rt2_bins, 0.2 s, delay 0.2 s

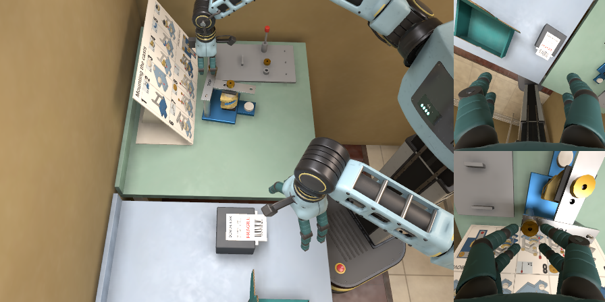R 446 -586 146, 0 0 -100, 39 92 0, 32, tips 19 -24 131, 19 24 131, -19 24 131, -19 -23 131. L 519 32 386, 0 0 -100, 0 -100 0, 112, tips 19 66 131, 19 -66 131, -19 -66 131, -19 66 131. Camera 774 197 1139, -22 -42 -88, -90 43 2

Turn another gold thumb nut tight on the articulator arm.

0 125 134 128 128 128 213 182 128 128 128 128 128 128 128 128 128 128 128 128 128 128 128 128 128 128 0 128 128 128 128 128 128 128 128 128 128 128 128
